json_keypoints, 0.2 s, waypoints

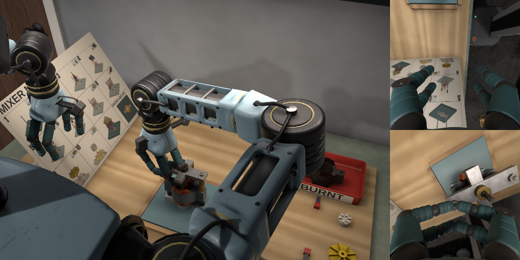R 441 -28 142, 0 0 -100, -49 -87 0, 3, tips 19 -9 109, 19 10 109, -19 7 109, -19 -7 108. L 391 194 215, 1 -1 -100, -100 6 -1, 74, tips 18 45 131, 19 -45 131, -19 -45 131, -19 45 131. Base. Camera -116 -324 780, 72 27 -64, 34 -94 -1
{"right": {"points": [441.3, -28.0, 262.2, 446.6, -18.2, 142.2, 435.5, -37.9, 142.2], "thumb": [18.6, -9.3, 108.7], "index": [18.6, 9.6, 109.0], "middle": [-18.6, 6.9, 108.7], "ring": [-18.6, -7.0, 108.5]}, "left": {"points": [390.7, 194.7, 334.8, 344.4, 196.7, 214.5, 438.4, 191.4, 215.1], "thumb": [18.4, 45.2, 131.0], "index": [18.6, -45.2, 131.0], "middle": [-18.6, -45.0, 131.0], "ring": [-18.6, 45.1, 131.0]}, "base": [0.0, 0.0, 0.000]}

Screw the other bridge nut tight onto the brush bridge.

{"right": {"points": [452.0, -19.6, 261.4, 461.0, -16.4, 141.3, 442.1, -23.0, 141.4], "thumb": [18.6, -5.8, 106.9], "index": [18.6, 5.2, 106.0], "middle": [-18.6, 4.3, 106.2], "ring": [-18.6, -4.6, 106.0]}, "left": {"points": [390.8, 194.8, 334.7, 343.7, 196.9, 214.4, 439.2, 191.5, 215.0], "thumb": [18.2, 45.6, 130.5], "index": [18.6, -45.5, 131.0], "middle": [-18.6, -45.0, 130.9]}, "base": [-0.4, -0.5, 0.000]}
